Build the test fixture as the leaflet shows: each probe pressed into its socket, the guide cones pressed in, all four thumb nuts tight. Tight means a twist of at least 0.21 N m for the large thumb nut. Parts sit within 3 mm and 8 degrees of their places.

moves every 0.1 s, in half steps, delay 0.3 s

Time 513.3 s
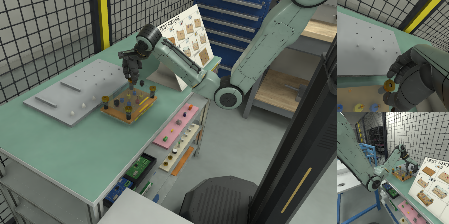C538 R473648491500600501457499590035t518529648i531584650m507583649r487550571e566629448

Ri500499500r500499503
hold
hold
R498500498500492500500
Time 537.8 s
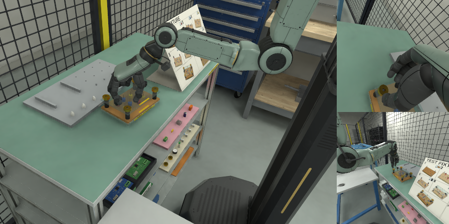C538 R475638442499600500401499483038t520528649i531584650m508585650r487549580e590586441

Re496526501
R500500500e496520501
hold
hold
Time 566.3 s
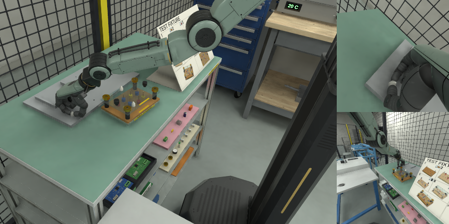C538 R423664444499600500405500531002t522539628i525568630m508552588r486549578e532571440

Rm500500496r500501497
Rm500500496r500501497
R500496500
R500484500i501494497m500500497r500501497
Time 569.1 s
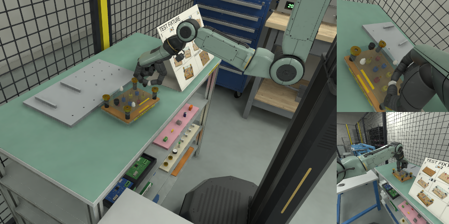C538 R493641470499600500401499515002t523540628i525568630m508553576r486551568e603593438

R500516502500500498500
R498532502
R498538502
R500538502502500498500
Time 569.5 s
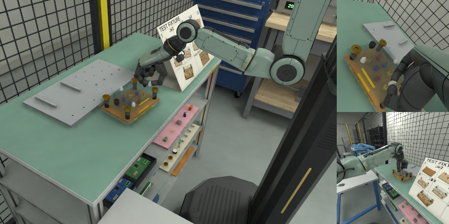C538 R493641470500600500401500515002t523540628i525568630m508553576r486551568e603593438

R502530502
R500518500
R500512500
R500510500
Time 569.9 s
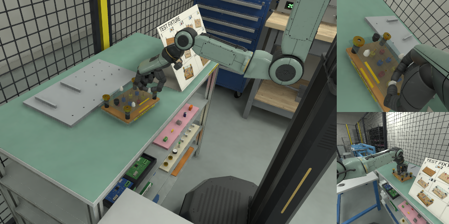C538 R493649470502600500401502515002t523540628i525568630m508553576r486551568e602593438

hold
hold
R502510500t501507498m500501500r500501499
R502514500t501510496i502491496
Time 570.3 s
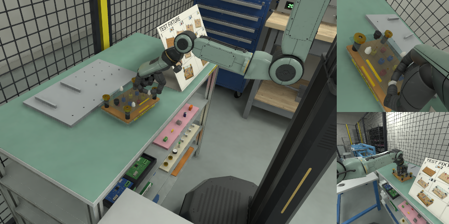C538 R493652471501600500401501515002t523540628i525568630m508553576r486551568e602593438

hold
Rt501510496i501490495
R502510498i501490495
hold
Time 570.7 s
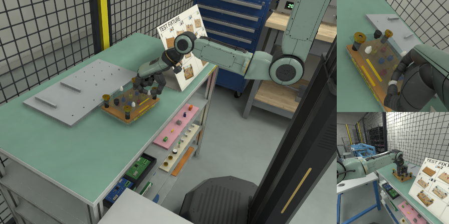C538 R493652471501600500401501515002t522541627i525568630m508554576r486552567e602593438

R504510499
R504514499
R504518499
hold
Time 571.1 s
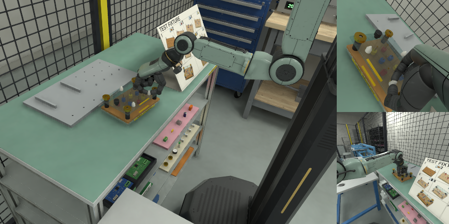C538 R493653471501600500401501515002t522541627i525568630m508554576r486552567e602593438

hold
R502508500
R500504500t501508498i501493497
Rt500503499i500497499
R500504502t500499500i500501500
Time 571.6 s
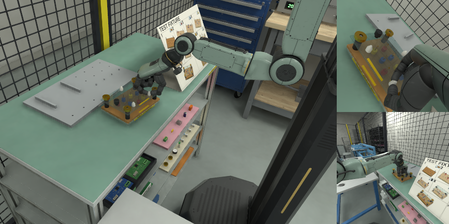C538 R493653471501600500401501515002t522540627i525568630m508554576r486552567e602593438

hold
Rt500499500i500501500
Rt500499500i500501500
Rt500496500i500504500
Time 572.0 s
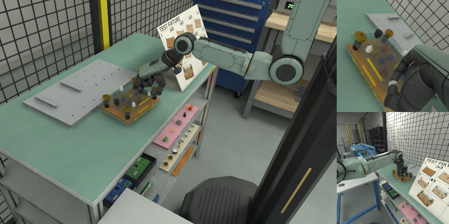C538 R493653471501600500401501515003t522540627i525568630m508554576r486552567e602593438

R500502500t500492502i499510500m500499504r500498503
Rt500493501i498512501m500500507r500497507
Rt500497501i498511501m500500507r500497508
Rt500502500i498507501m500500507r500499507
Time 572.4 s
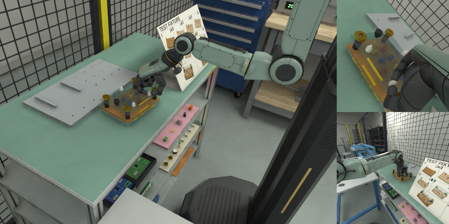C538 R493653471501600500401501515006t522537627i525569629m508554576r486552567e602593438

Ri499505502m500499506r500500505
Ri499502502m500499505r500500504
hold
Ri499500502
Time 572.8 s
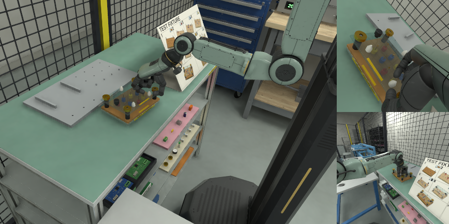C538 R493653471501600500401501515017t522532628i523582629m508554584r486548576e602593438

hold
Ri499499502
R502502500t500496500i499504501
R502492500t500492501i498509501
R502480500t500491501i498512500
R498470500t500494500i499506499
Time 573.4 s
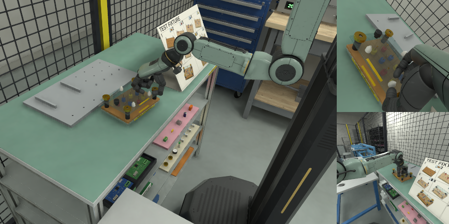C538 R493653471501600500401501515014t522534628i523581631m508553589r486548580e602593438

R500464500i500500499
R500448500
R500436500i500498500
R498434500
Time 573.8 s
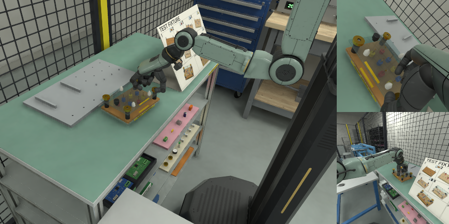C538 R493648471501600500401501515029t522524629i521592631m508553589r486548580e602593438

R500440500
R500454500
R498468500
R498484500
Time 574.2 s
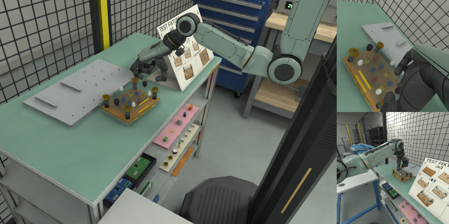C538 R493634471501600501401501515028t522524628i522589631m508553589r486548580e601593438

hold
hold
hold
hold
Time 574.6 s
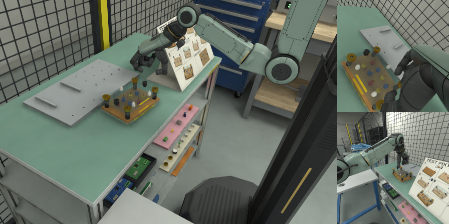C538 R493629471501600501401501515028t522524628i522589631m508553589r486548580e599593439

hold
hold
hold
hold
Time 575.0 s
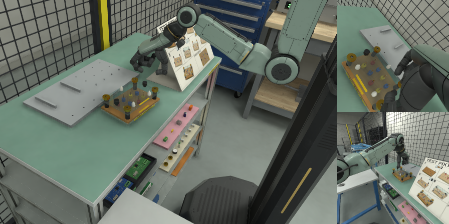C538 R493629471502600500401502515028t522524628i522589631m508553589r486548580e599593439

hold
hold
hold
hold
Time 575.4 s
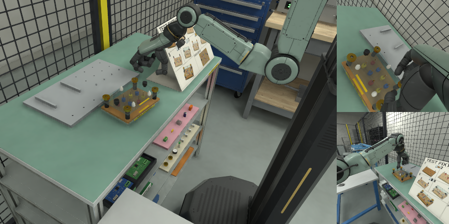C538 R493629471502600500401502515028t522524628i522589631m508553589r486548580e599593439

done
